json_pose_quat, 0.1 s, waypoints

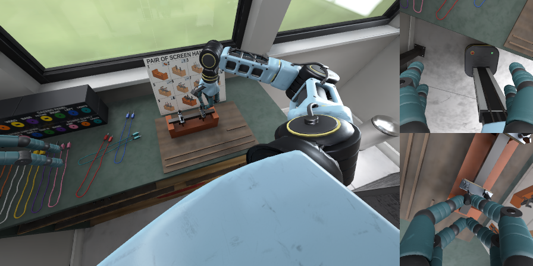R 440 -330 173, 0 1 -100, 99 13 0, 4, tips 18 -9 131, 19 12 131, -19 5 130, -19 -6 130. L 360 198 379, 0 0 -100, 0 -100 0, 112, tips 19 66 131, 19 -66 131, -19 -66 131, -19 66 131. Base. Head -36 58. Camera 108 -41 629, 42 -31 -85, -59 -81 0
{"right": {"position": [0.440, -0.330, 0.173], "rotation": [0.002, -0.659, -0.752, -0.002], "gripper": 0.004, "thumb": [0.018, -0.009, 0.131], "index": [0.019, 0.012, 0.131], "middle": [-0.019, 0.005, 0.130], "ring": [-0.019, -0.006, 0.130]}, "left": {"position": [0.360, 0.198, 0.379], "rotation": [0.000, 1.000, 0.000, -0.001], "gripper": 0.112, "thumb": [0.019, 0.066, 0.131], "index": [0.019, -0.066, 0.131], "middle": [-0.019, -0.066, 0.131], "ring": [-0.019, 0.066, 0.131]}, "base": [0.000, 0.000, 0.000], "head": [-0.632, 1.019]}

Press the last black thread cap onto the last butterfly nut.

{"right": {"rotation": [0.000, -0.659, -0.752, -0.001], "gripper": 0.000, "thumb": [0.018, 0.003, 0.125], "index": [0.019, -0.008, 0.122], "middle": [-0.019, -0.012, 0.121], "ring": [-0.019, 0.010, 0.122]}, "left": {"position": [0.361, 0.199, 0.379]}, "head": [-0.629, 1.019]}
